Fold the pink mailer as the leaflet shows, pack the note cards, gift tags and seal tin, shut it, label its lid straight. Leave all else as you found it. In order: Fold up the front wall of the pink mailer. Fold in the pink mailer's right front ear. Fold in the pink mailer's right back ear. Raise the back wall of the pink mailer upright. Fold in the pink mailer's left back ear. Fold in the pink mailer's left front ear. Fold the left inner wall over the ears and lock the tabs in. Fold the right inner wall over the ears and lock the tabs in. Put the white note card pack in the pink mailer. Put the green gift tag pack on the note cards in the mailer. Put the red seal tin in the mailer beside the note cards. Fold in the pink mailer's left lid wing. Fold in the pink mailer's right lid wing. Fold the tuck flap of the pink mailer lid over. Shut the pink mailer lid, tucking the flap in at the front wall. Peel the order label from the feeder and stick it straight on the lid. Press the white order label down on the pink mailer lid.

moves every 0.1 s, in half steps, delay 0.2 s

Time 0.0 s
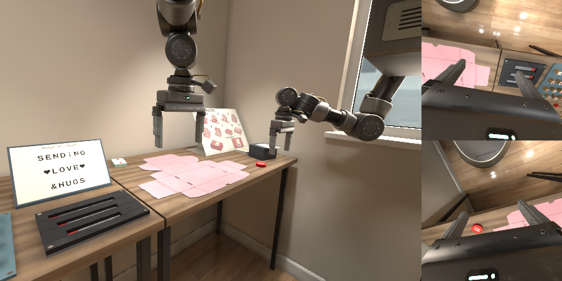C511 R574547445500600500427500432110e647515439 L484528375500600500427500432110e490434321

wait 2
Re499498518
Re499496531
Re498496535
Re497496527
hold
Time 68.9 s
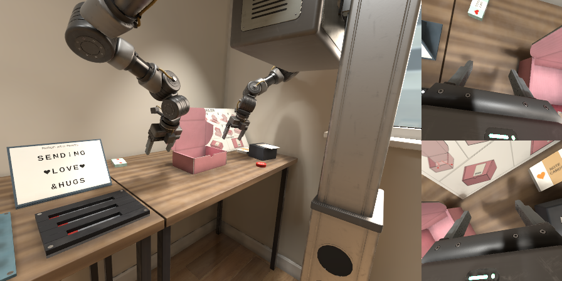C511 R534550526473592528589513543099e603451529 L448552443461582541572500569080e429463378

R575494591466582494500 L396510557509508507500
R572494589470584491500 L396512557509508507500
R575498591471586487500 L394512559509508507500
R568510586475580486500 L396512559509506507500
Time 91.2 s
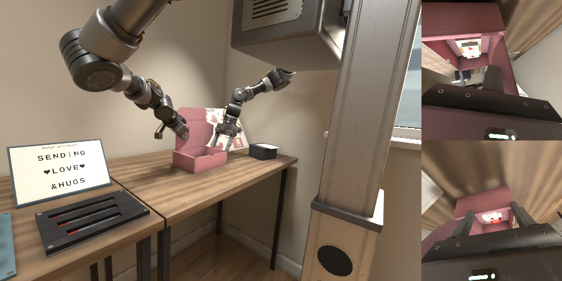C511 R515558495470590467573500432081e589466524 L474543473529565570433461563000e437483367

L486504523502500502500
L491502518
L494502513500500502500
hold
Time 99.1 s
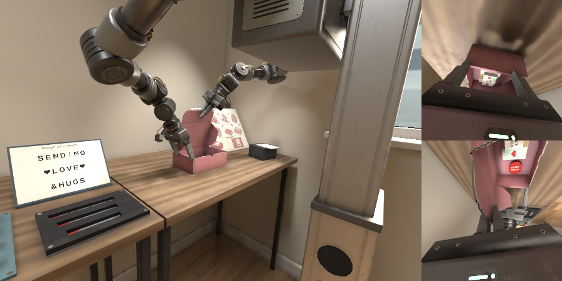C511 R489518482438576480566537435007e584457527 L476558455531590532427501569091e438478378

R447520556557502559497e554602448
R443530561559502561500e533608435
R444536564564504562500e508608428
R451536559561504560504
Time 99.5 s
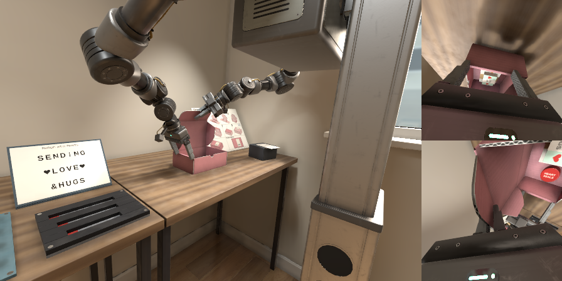C511 R481519488416554500548574453009e594472521 L476558455531590532427501569091e438478378

R458534552556504555500
R470530540544504543500
R482524527529502527500
R501508508502502500500
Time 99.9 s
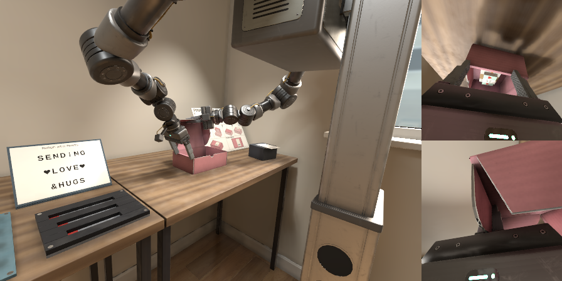C511 R471525497402514514513598487007e592490508 L476558455531590532427501569091e438478378

R522490488475502472539
R541474467453502451500
R553460452443502441500e538408577
R548452451452506445500
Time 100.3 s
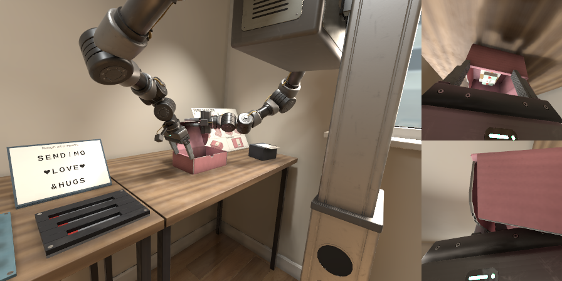C511 R471526498402510515509599491020e592492506 L476558455531590532427501569091e438478378

R539448455466510455500
R527454459477510463500
R522456464482510467500
R512462474484510468500
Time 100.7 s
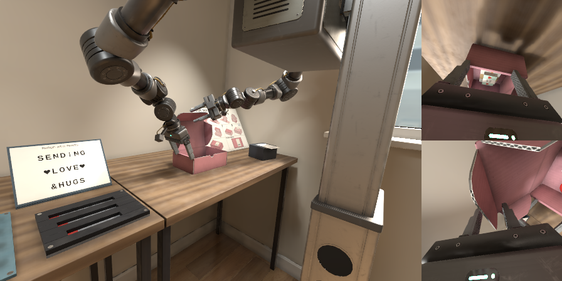C511 R480517488412547510540583461045e596477518 L476558455531590532427501569091e438478378

R491468493486512468500
R470472513490514467500
R459476521492514465500
R453486520492514463500
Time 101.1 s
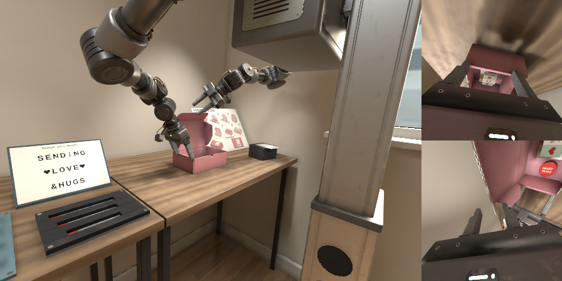C511 R483509481424565509553568449045e580461525 L476558455531590532427501569091e438478378

R438518515489514457500e374436465
R431542510489512459500e389466456
R448538507493508473500
hold
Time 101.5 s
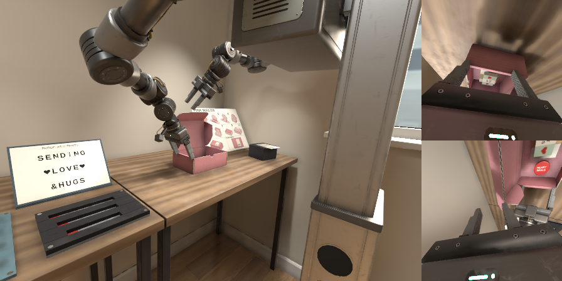C511 R475506484443581510562551440045e555444523 L476558455531590532427501569091e438478378

hold
hold
hold
hold
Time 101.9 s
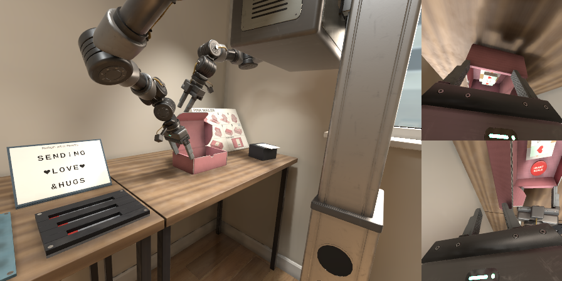C511 R468511484453588510565542437045e545442518 L476558455531590532427501569091e438478377

hold
R492506503
R491508508
hold
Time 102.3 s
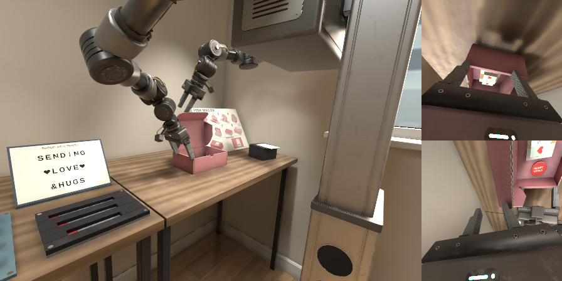C511 R468511484453588510565542437045e545442518 L476558455531590532427501569091e438478378

hold
hold
R504516497495500497500
R512532490490500492500
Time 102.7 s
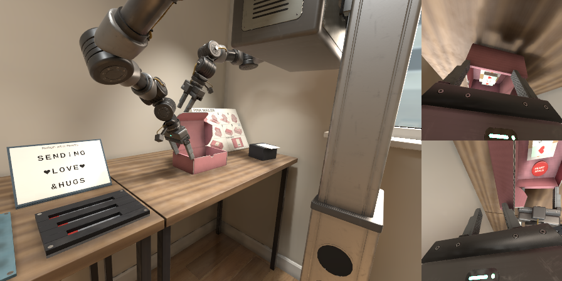C511 R468511484453588510565542437045e545443518 L476558455531590532427501569091e438478378

R525546479488500488500
R532552472485500486500
R532554472487500486500
R528552475490500488500
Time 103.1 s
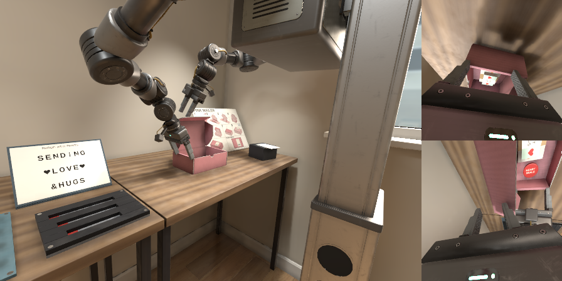C511 R471517481458591505567534435045e546445518 L476558455531590532427501569091e438478378

R530548473492500491500
R535546470497500496500
R541548469502500502500
R546552472507500505500
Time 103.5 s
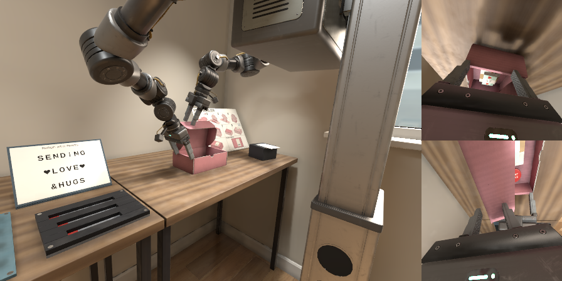C511 R478526474464593498569525432045e547451517 L476558455531590532427501569091e438478378

R548556482510500508500e530544499
R547558490512500512500e538546499
R543560501515500514500
R536560506515500514500
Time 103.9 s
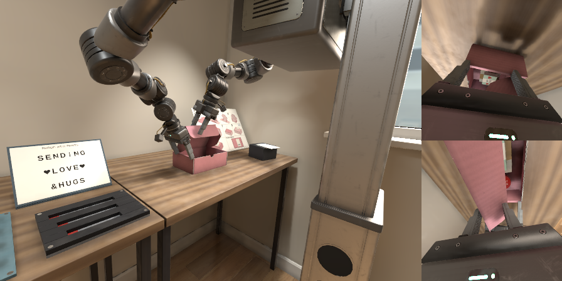C511 R487535468460592503568531434046e550459516 L476558455531590532427501569091e438478378

R529556517514500512500
R524552520512500510500
R523548525507500507500
R526544524
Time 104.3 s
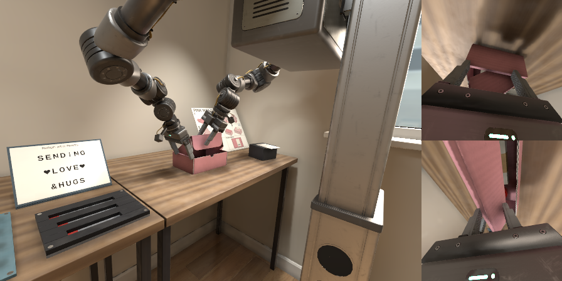C511 R494545468451587510565544437047e560469516 L476558455531590532427501569091e438478378

R532534519
R533522513
R535518504
R534514496
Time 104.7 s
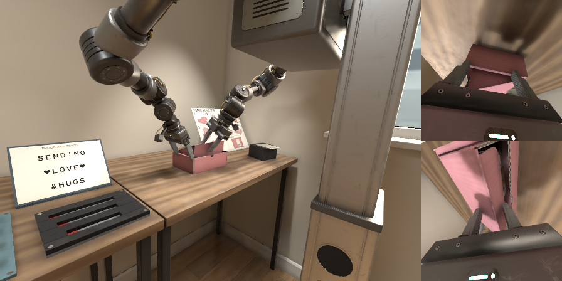C511 R499552470449585512564546438047e571474516 L476558455531590532427501569091e438478378

R522512496
R508506499e500500500
hold
hold
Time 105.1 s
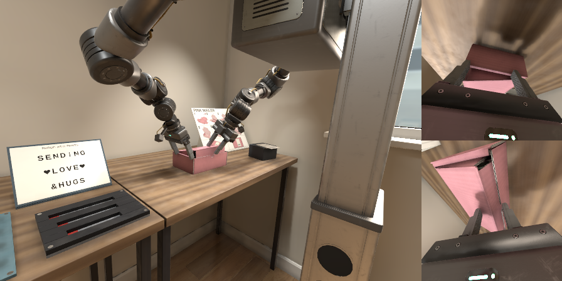C511 R505553469449585512563547438046e576476517 L476558455531590532427501569091e438478378

hold
hold
hold
R498502502
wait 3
R497514505
R499524504
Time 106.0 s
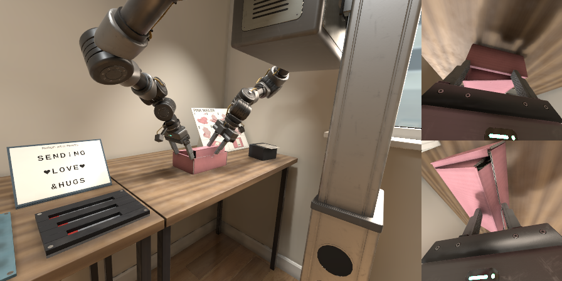C511 R505553469450585512564547438045e576475517 L476558455531590532427501569091e438478378

R499532504
R497528505
R497524505
R496520503
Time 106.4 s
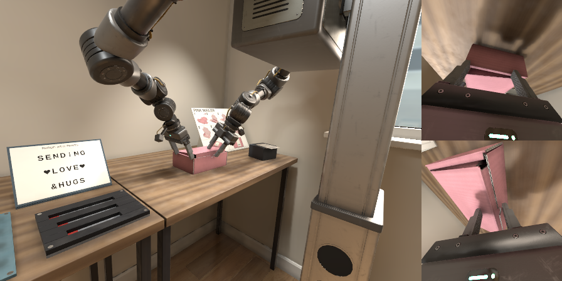C511 R506557469450585513564547438045e577477516 L476558455531590532427501569091e438478378

R496518503
R496516503
R498504502
R498490502
